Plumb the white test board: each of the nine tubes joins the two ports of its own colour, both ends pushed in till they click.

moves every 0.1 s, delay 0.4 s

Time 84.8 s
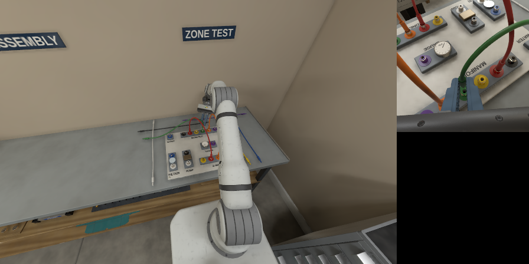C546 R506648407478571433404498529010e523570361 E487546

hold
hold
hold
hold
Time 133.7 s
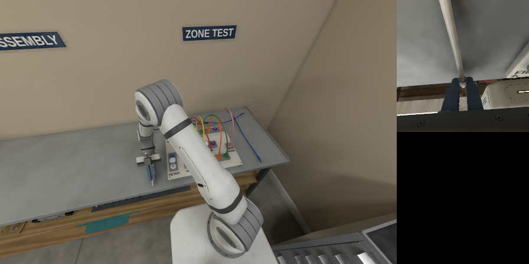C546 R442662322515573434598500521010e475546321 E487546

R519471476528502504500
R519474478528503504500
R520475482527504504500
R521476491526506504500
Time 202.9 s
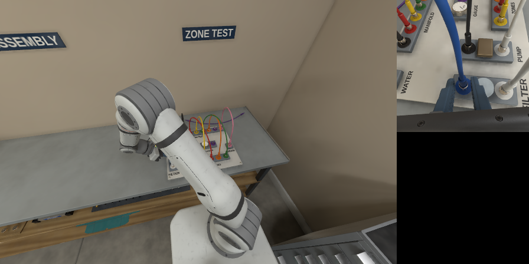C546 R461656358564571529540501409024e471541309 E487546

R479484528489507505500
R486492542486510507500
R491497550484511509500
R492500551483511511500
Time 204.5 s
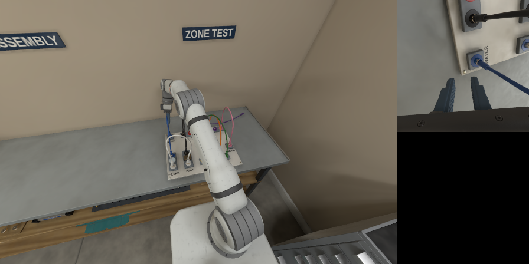C546 R449647411494592462514463408024e493568353 E487546

R541510527514512518500
R537513524513511514500
R526516518510508509500
R514517511507505506500
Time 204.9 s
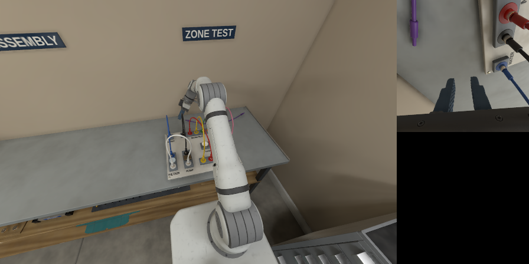C546 R467649428450584479507479402024e512563356 E487546

R505511505504503503500
R502503501
hold
hold
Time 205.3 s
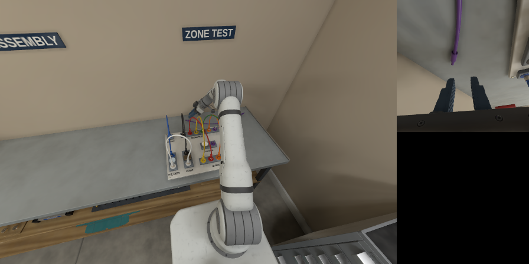C546 R483654438431573502493497400024e525563357 E487546

hold
hold
R499499500
R499499500
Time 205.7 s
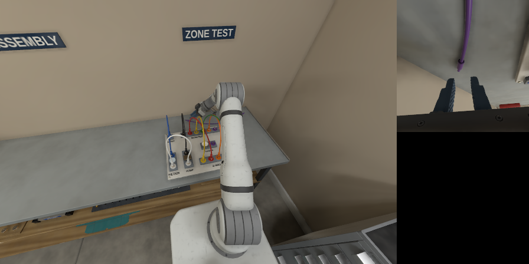C546 R484657440430571507491500400024e526564358 E487546

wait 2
R497508501500501500500
R493516503
R491520503500501500500
R491520502500501500500
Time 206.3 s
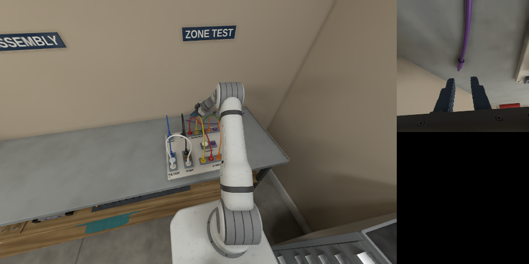C546 R484657440430571507491500400024e526564358 E487546

R494516501500501500500
R496512500
R499506500
hold
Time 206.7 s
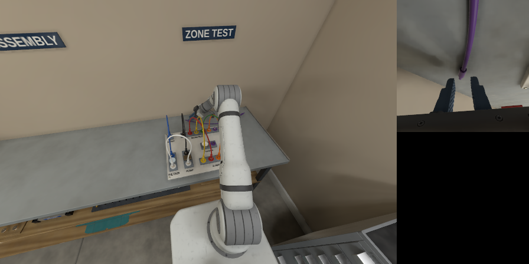C546 R481664440430571508490500401024e525567360 E487546

hold
R499502500500500500476
hold
hold
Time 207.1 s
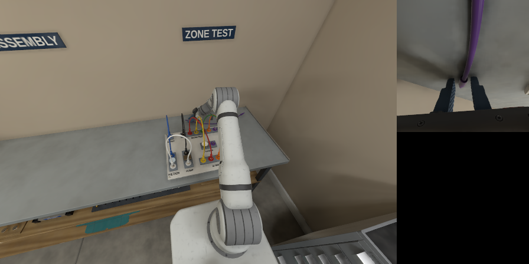C546 R480667441430571508489500401024e524570362 E487546

hold
hold
hold
hold
hold
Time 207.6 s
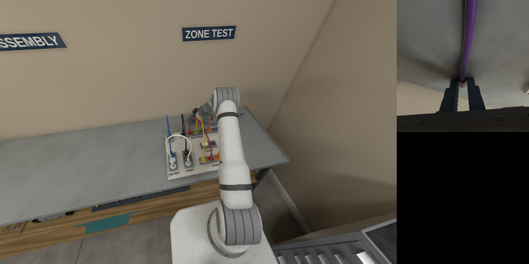C546 R480667441430571508489500401011e524570362 E487546

R501490500500501497500
R502478499499503493500
R505469495498505486500
R508469493496507480500
R509474493495509476500
R510480493494509474500
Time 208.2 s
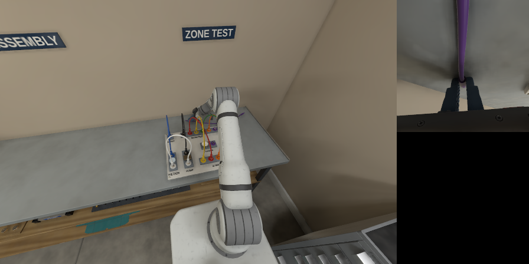C546 R480666440431572508489500401010e524569360 E487546

R511485493493509474500
R512487493492509474500
R513489493492509474500
R514489493491509475500
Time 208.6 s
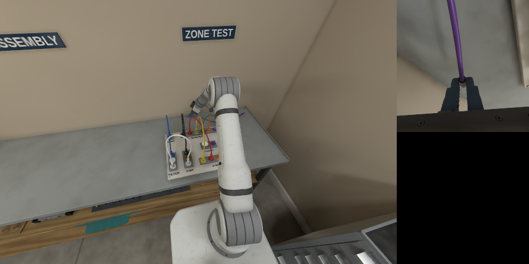C546 R483654438452587510479500402010e519556352 E487546

R516489493490509475500
R520488492489509475500
R528486489488510476500
R535484485488512477500
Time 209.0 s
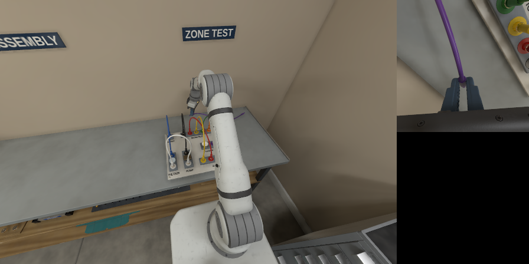C546 R488648436489599504466500406010e511553349 E487546

R541486480487515480500
R544491476487518483500
R544497474487520486500
R540502474488521487500
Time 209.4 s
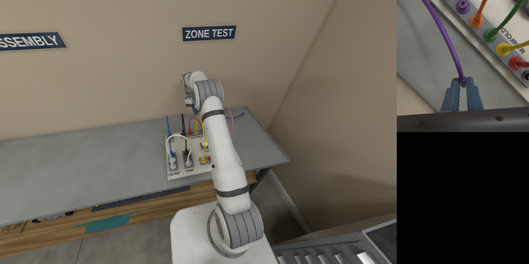C546 R497642432524596488454501411010e506560353 E487546

R534512477489520489500
R527519482490517492500
R518522489493510496500
R508521494497505498500
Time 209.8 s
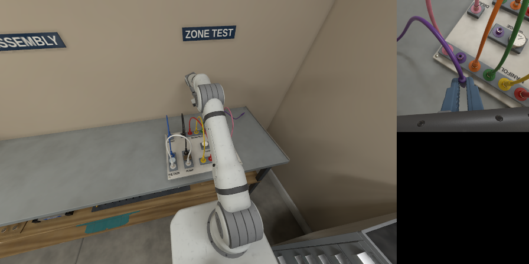C546 R514638423541583463433500426010e509565357 E487546

R502512497
R501504499
R500500500
hold
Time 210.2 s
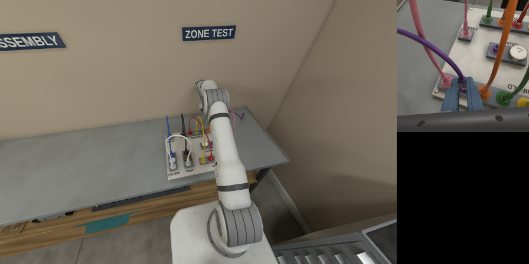C546 R526645415540572443417501444010e515573361 E487546

hold
hold
hold
hold
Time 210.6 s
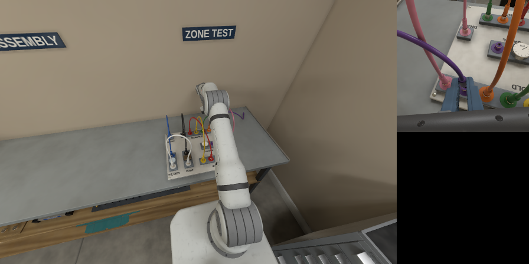C546 R527648415539571442416501445010e515574362 E487546

hold
hold
hold
hold
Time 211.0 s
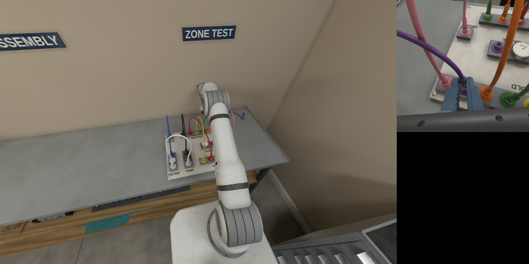C546 R527648415539571442417501445010e515574362 E487546

hold
hold
hold
R501503498
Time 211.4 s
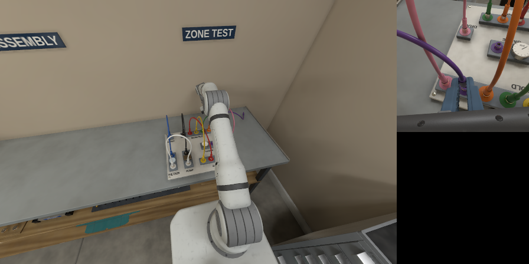C546 R527648415539571442417501445010e515574362 E487546

R502507496
R502508496
R501508498
R500507500
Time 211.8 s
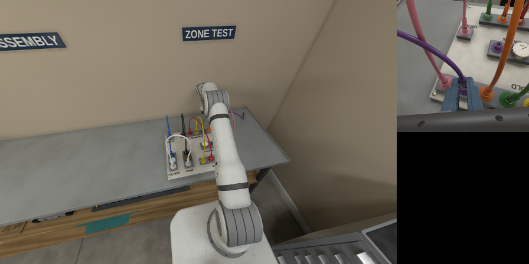C546 R527648415539571442417501445010e515574362 E487546

R500507500
R500509500
R501513499
R501515499
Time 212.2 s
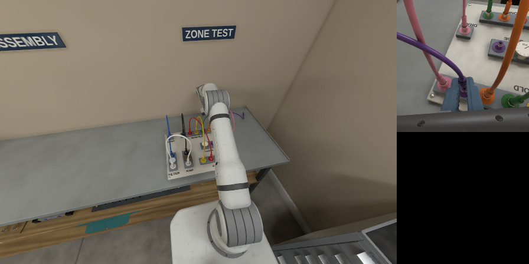C546 R527651414539571442417501445010e515574362 E487546

R501516499
R502516498501500501500
R502514498
hold
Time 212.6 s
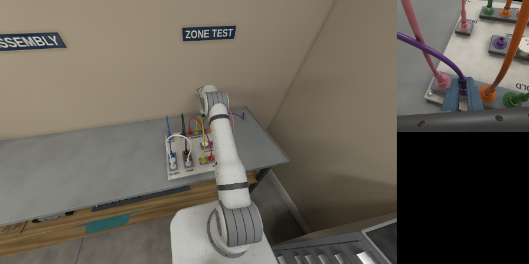C546 R527655414539571442417501445010e515576363 E487546

R502513499
R501506499500500501500
R501500500
R501499500500500500500
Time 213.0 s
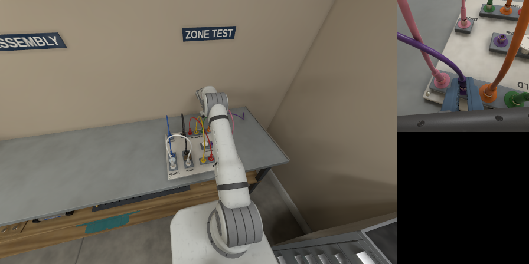C546 R527656414539571442417501445010e515577364 E487546

hold
hold
R501499500500500500514
hold
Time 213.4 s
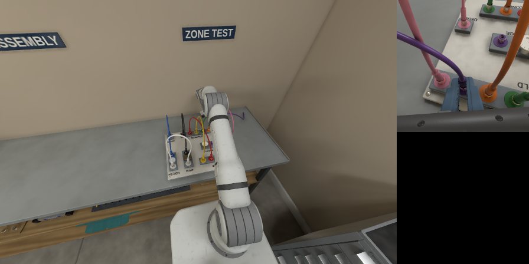C546 R527656414539571441417501445010e515577364 E487546

hold
hold
hold
hold
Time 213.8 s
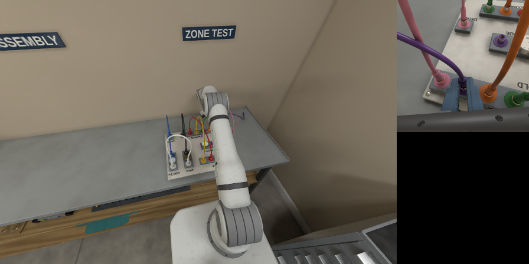C546 R527656414539571441416500445010e515577363 E487546

hold
hold
R493491508506500504500
R489482518512500508500
R494477527517501509500
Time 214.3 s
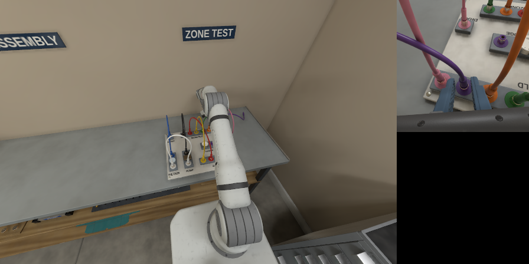C546 R528656414539571441416500445024e515577363 E487546

R505480531520504509500
R524491530523507509500
R541502526525509508500
R549508524527510508500
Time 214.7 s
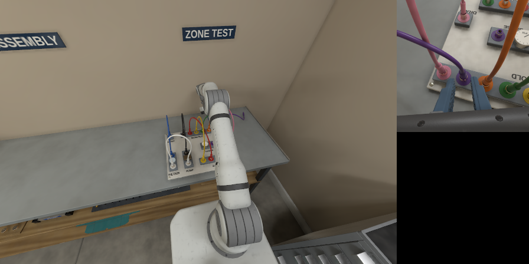C546 R525652417535578448416500445024e516573362 E487546

R549510524528510508500
R549509524529511509500
R549508526529511509500
R549505528530511509500
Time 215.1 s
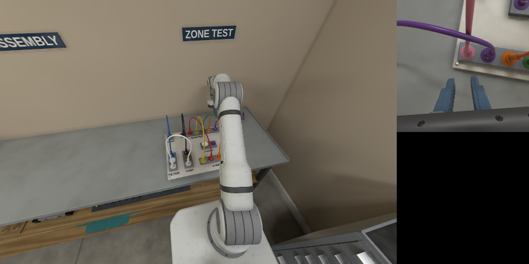C546 R536649431519596477410507456024e524563357 E487546

R548503528530511509500
R550499527528511508500
R550497525525510507500
R548499522522508506500
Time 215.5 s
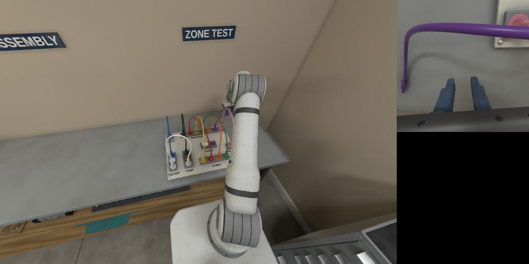C546 R554652441506599512404509472024e539554351 E487546

R543503519518507505500
R530510515512505503500
R515515510506502502500
R505511505
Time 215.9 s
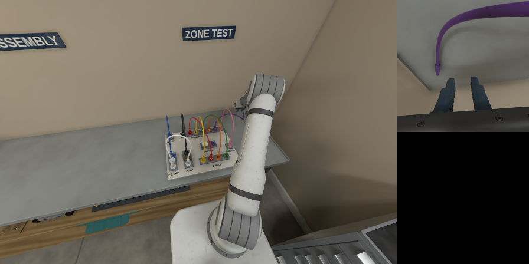C546 R578652454499585553400504493024e551553347 E487546

R502504502501500500500
R500500500
hold
R500501500
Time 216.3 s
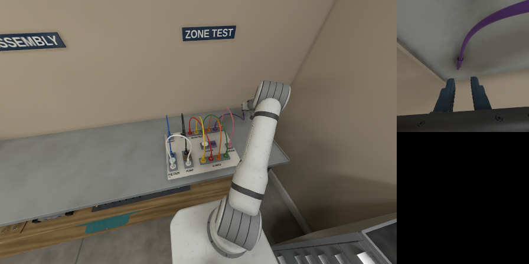C546 R588656459499577564400500499024e559559349 E487546

R501508503499501500500
R502516505
R501520507499501500500
R501520506
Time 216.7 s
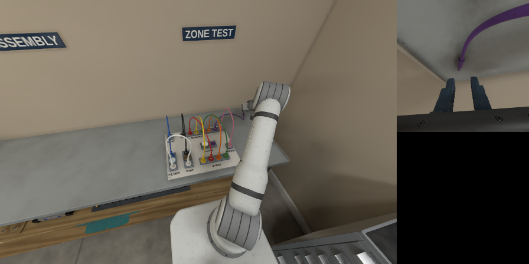C546 R589657459499576565400500499024e560560350 E487546

R500515505
R500512502
hold
R500502500
